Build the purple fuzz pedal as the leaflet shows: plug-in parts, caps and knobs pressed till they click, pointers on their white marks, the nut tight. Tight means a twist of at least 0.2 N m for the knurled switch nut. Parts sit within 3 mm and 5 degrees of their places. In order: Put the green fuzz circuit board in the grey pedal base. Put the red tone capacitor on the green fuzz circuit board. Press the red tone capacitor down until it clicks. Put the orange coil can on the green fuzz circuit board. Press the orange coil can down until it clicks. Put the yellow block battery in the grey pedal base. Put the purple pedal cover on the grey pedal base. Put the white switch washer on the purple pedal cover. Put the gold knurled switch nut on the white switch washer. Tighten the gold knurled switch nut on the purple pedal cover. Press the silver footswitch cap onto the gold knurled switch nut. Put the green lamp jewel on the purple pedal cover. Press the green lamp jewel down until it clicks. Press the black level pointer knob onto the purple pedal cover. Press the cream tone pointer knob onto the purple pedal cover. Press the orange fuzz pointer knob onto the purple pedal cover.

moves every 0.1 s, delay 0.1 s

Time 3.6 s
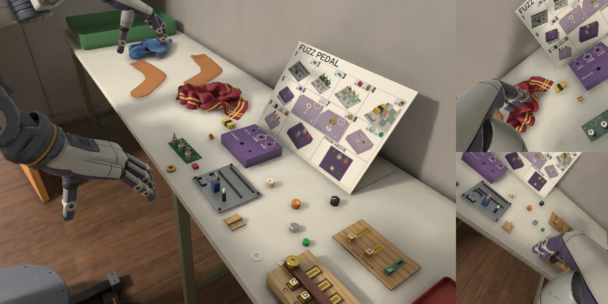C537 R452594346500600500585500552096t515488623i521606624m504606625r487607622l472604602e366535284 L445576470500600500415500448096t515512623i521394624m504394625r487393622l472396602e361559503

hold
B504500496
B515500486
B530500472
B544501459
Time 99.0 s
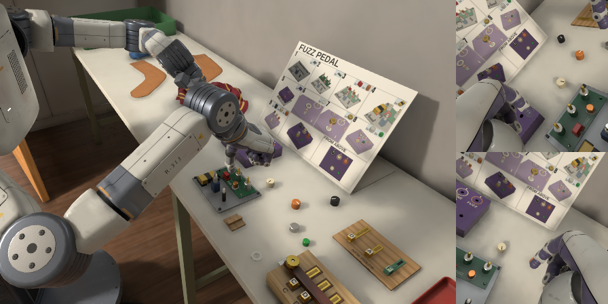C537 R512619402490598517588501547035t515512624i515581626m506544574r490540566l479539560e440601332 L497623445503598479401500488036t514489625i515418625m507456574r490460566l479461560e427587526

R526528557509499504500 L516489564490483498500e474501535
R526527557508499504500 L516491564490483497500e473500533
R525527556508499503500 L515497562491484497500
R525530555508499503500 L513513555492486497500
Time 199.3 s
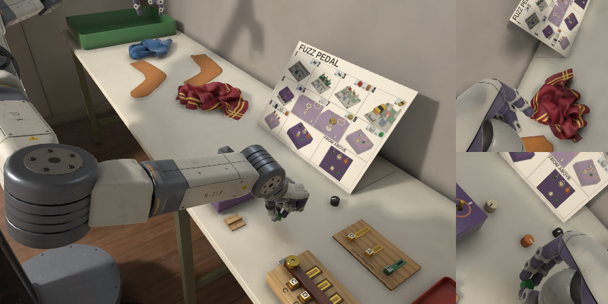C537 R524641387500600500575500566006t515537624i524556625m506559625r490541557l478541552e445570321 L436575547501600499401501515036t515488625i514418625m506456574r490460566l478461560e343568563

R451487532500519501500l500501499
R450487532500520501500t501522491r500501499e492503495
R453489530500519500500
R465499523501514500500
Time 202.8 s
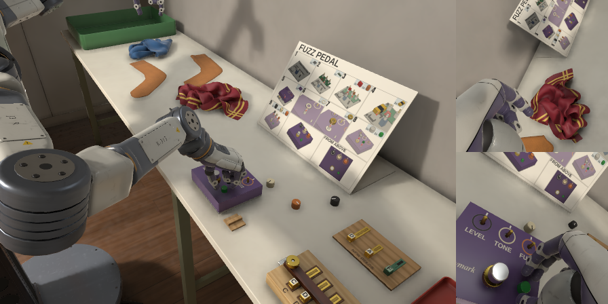C537 R498639407500600500593500536021t515529624i524564625m507565625r490540562l478540556e445570322 L436575547501600499401501515036t515488625i514418625m506456574r490460566l478461560e343568563

R513498502r500500502
R512501502499500500500r500500502l500500502
R508502501r500500502
Rr500500502
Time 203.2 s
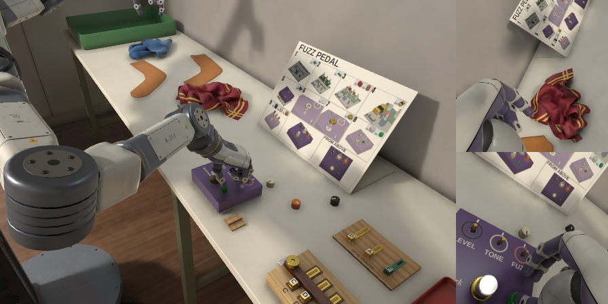C537 R503638407500600499593500536020t515529624i524564625m507564625r490540565l479539559e448570324 L436575547501600499401501515036t515488625i514418625m506456574r490460566l478461560e343568563

hold
hold
R500501500
R500503500
R500505500
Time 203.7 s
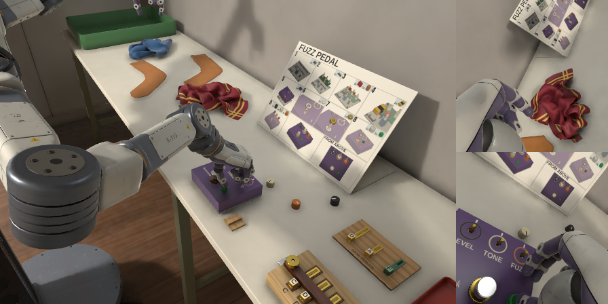C537 R503639407500600499593500536020t515529624i524564625m507564625r490540566l479539560e448570324 L436575547501600499401501515036t515488625i514418625m506456574r490460566l478461560e343568563

R500506500
R500508500
R501510500t500501500
R501512499
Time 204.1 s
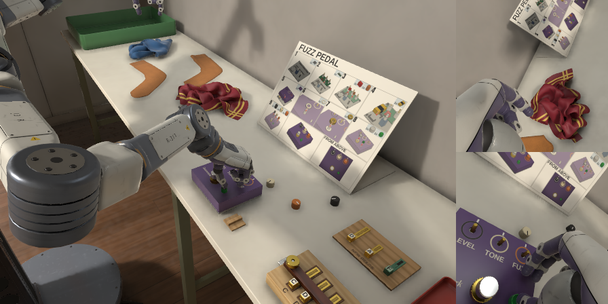C537 R502639408500600500593500536021t514528624i524564625m507564625r490540566l479539560e448570324 L436574547501600499401501515036t515488625i514418625m506456574r490460566l478461560e343568563

R501514499t501501500
R501515498
R502502499t502502500
hold
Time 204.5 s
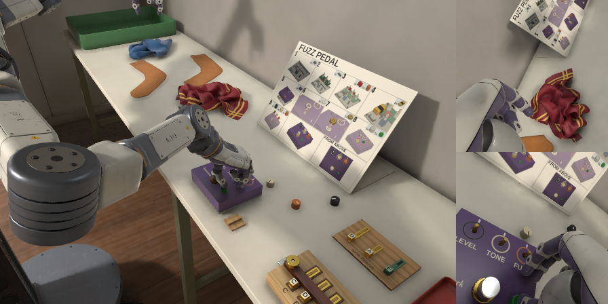C537 R502640408500600500593500536020t514529624i524564625m507564625r490540566l479539560e449570324 L435574547501600499401501515036t515488625i514418625m506456574r490460566l478461560e343568563

hold
hold
hold
Rt501500501
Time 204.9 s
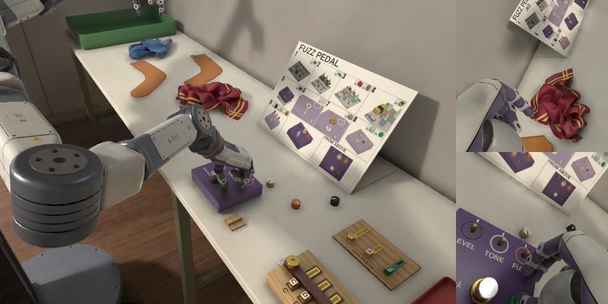C537 R503639408500600499593501536019t515530624i524564625m507564625r490540566l479539560e448570324 L436575547501600499401501515036t515488625i514418625m506456574r490460566l478461560e343568563

R503498499500501500500t501493501i500506500m500506500
R508490498500503500500t501492501
R521486499500506499500
R538490500500510499500t499498499
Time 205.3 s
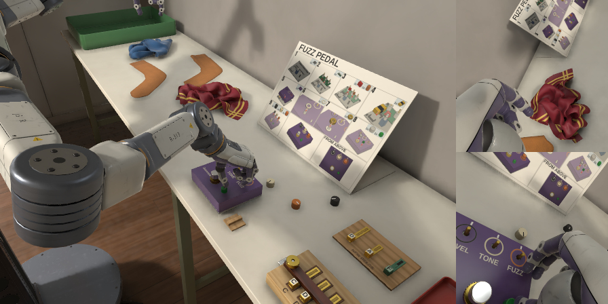C537 R507636407500600499595500532032t516523625i524570625m507570625r490540566l479539560e449570325 L436575547501600499401501515036t515488625i514418625m506456574r490460566l478461560e343568563

R552498500500514500500
R560503499500516500500
R564504499500517500500
R564503500501517499500e529498536
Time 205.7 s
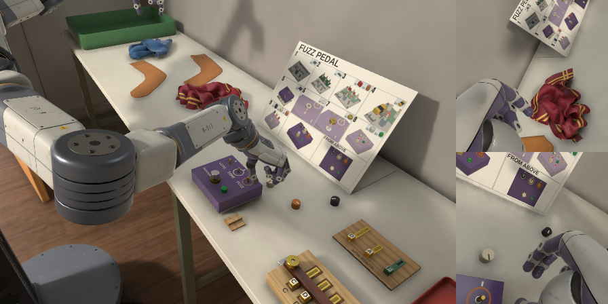C537 R529637407499600500599501512032t515523624i524570625m507570625r490540566l479539560e460570336 L436575547500600499401501515036t515488625i514418625m506456574r490460566l478461560e343568563

R564503500500518499500
R564502499500518499500
R561506499500517499500
R559510499500516499500
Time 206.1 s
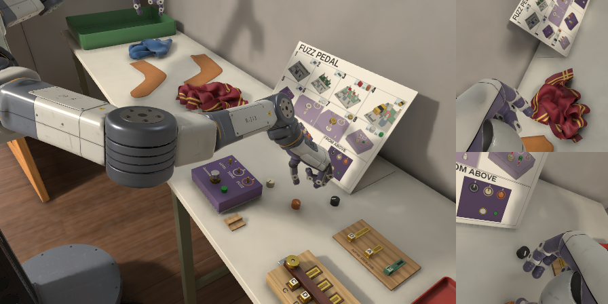C537 R552638407499600500600501490032t515523624i524570625m507570625r490540566l479539560e468570349 L436575547501600499401501515036t515488625i514418625m506456574r490460566l478461560e343568563

R549517500499513499500
R531524500499509499500
R515528500
R505525499
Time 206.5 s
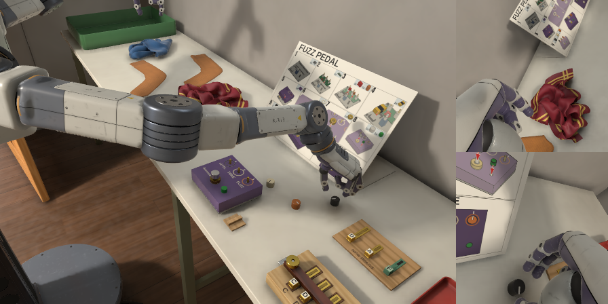C537 R569647407499600500597501474032t515523624i524570625m507570625r490540566l479539560e476577371 L436575547500600499401501515036t515488625i514418625m506456574r490460566l478461560e343568563

R501517499
hold
R500502500
hold
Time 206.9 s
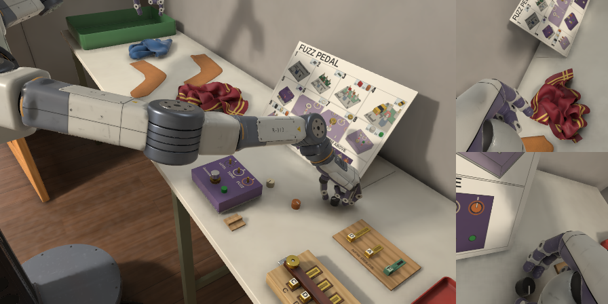C537 R569651406500600500597500475032t515523624i524570625m507570625r490540566l479539560e476579372 L436575547501600499401501515036t515488625i514418625m506456574r490460566l478461560e343568563

hold
R500500499t500503500i500497500m500496500
R500500498501501500500t500505500i500496500m500495500
Ri500496500m500495500
R500501499500500500500t500504500i500496500m500494500
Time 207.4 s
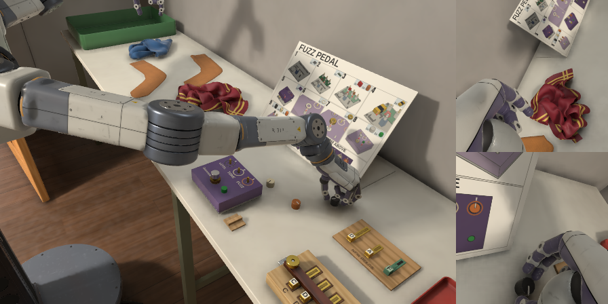C537 R569651406500600501596500474024t515527624i524567625m507566625r490540566l479539560e476579372 L436575547501600499401501515036t515488625i514418625m506456574r490460566l478461560e343568563

Rt500503500i500496500m500495500
Rt500503500i500496500m500494499
Rt500503500i500496500m500494499
Rt500499500i500496500m500499500
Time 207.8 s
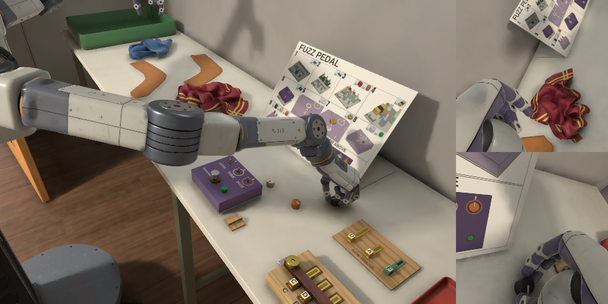C537 R569651406500600500597500474017t515529624i524562625m507560625r490540566l479539560e476579372 L436575547501600499401501515036t515488625i514418625m506456574r490460566l478461560e343568563

Ri500495500
R500498500t500502500i499500500m499498500
R498489501500496500500t501513497i499497499m499494498r500500499l500500499e499492492
R494480503500489500500t502520494i498494497m499491496r500500497l501500497e497486482
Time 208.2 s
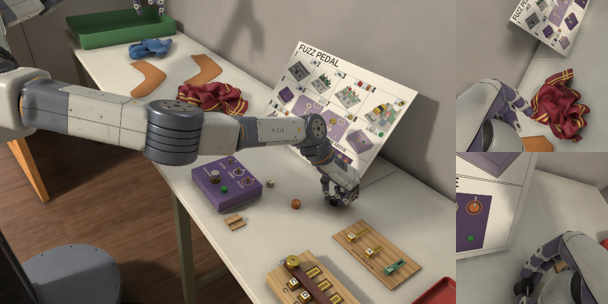C537 R569650406500600500597500476016t515529624i524561626m506559626r490540566l479539559e476578371 L436575547501600499401501515036t515488625i514418625m506456574r490460566l478461560e343568563

R484480507500476500500i499492497e492485468
R475486511500463500500t501517495i499491497m500491496r500500497
R470490513500456500500t501518494i498489496m500490495r500500497l500500498
R469492514501453500500t501522493i498488496m500488495l500500498
